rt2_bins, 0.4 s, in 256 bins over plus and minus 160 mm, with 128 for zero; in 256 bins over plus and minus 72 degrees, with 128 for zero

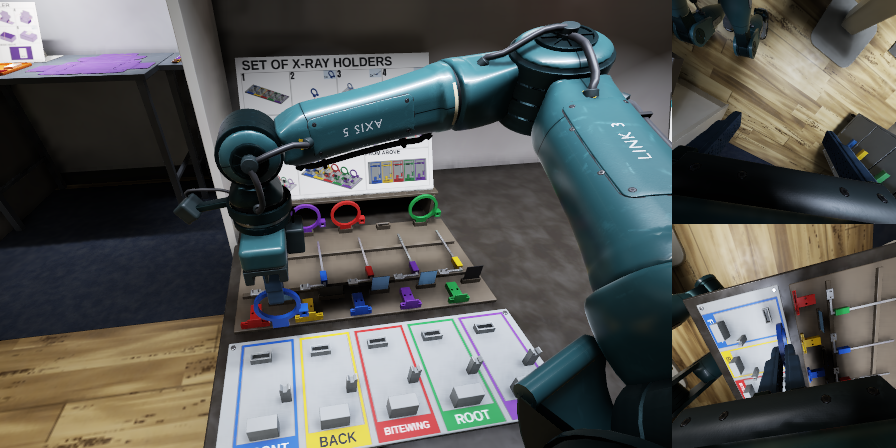R 405 -114 124, -1 -1 -100, 94 -35 -1, 5. L 284 379 242, 0 0 -100, 0 100 0, 110. Base. Head -29 37. Camera 105 -42 464, 70 -39 -60, -48 -87 0

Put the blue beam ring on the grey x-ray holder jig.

0 114 153 118 128 128 128 254 128 128 128 128 128 128 0 128 128 128 128 128
